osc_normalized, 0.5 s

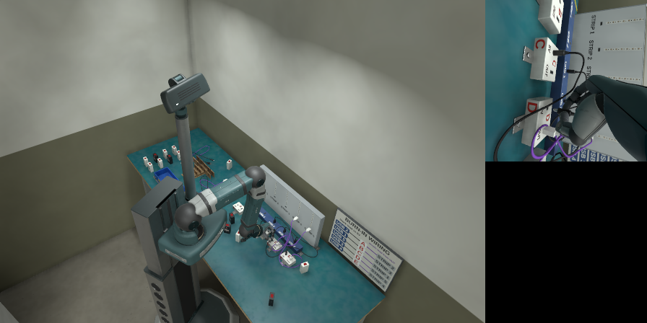R 302 406 61, 67 18 -72, -23 97 3, 0, tips 17 35 107, 19 55 109, 6 46 62. Base. Camera 717 -720 1617, -37 67 -65, 87 49 1

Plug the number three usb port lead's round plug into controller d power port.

[-0.001, 0.001, -0.001, 0.129, -0.134, 0.044, 1.00, 0.004, 0.007, -0.010, 0.006, -0.007, -0.007, 0.000, -0.006, 0.006, 0.000, 0.000, 0.000]
